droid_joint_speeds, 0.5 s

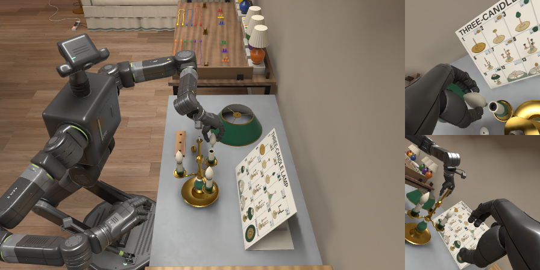R joints 119 112 -105 112 153 -62 -70, 332 -374 340, 35 54 -76, 41 64 65, 49, tips 15 15 124, 24 79 125, 6 78 125, -10 40 66, -22 39 60. L joints 100 23 -89 106 61 -103 104, 497 69 266, 0 0 -100, -90 -45 0, 23, tips 15 -26 124, 24 -65 125, 6 -65 125, -10 -43 56, -22 -42 51. Torso joints 259. Base. Camera 612 -890 1197, -12 72 -69, 99 16 0

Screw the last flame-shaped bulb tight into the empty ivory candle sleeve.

[0.00, 0.00, 0.00, 0.00, 0.00, 0.00, 0.00, 0.49, 0.000, 0.000, 0.000, 0.000, 0.000, 0.000, 0.000, 0.000, 0.000, 0.000, 0.000, 0.000, 0.000, 0.000, 0.000, -0.03, -0.02, 0.00, 0.01, -0.02, 0.01, 0.05, 0.91, 0.000, 0.000, 0.000, 0.000, 0.000, 0.000, 0.000, 0.000, 0.000, 0.000, 0.000, 0.000, 0.000, 0.000, 0.000, 0.000, 0.000, 0.000, 0.000]
